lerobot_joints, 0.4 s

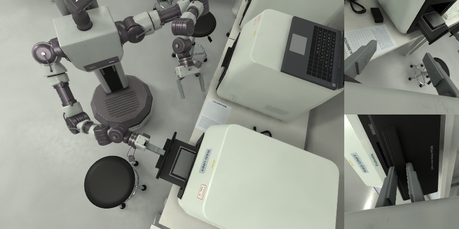R joints 49 5 -35 90 -28 -34 -45, 698 131 894, 71 69 -12, -9 -9 -99, 20. L joints 13 99 12 142 -61 -19 -33, 477 370 926, 83 -5 -56, 2 -99 12, 104. Torso joints 502. Camera 820 73 1751, -31 18 -93, 39 92 4
{"right_j1.pos": 49.5, "right_j2.pos": 4.5, "right_j3.pos": -35.0, "right_j4.pos": 89.6, "right_j5.pos": -28.0, "right_j6.pos": -33.7, "right_j7.pos": -45.5, "right_grip.pos": 19, "left_j1.pos": 12.6, "left_j2.pos": 98.7, "left_j3.pos": 11.6, "left_j4.pos": 142.2, "left_j5.pos": -61.5, "left_j6.pos": -18.8, "left_j7.pos": -33.0, "left_grip.pos": 100, "t1.pos": 502.0}

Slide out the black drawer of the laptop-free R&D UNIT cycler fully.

{"right_j1.pos": 45.2, "right_j2.pos": 11.2, "right_j3.pos": -32.2, "right_j4.pos": 103.0, "right_j5.pos": -35.7, "right_j6.pos": -37.4, "right_j7.pos": -37.5, "right_grip.pos": 0, "left_j1.pos": 12.6, "left_j2.pos": 98.6, "left_j3.pos": 11.6, "left_j4.pos": 142.1, "left_j5.pos": -61.5, "left_j6.pos": -18.8, "left_j7.pos": -33.1, "left_grip.pos": 100, "t1.pos": 502.0}
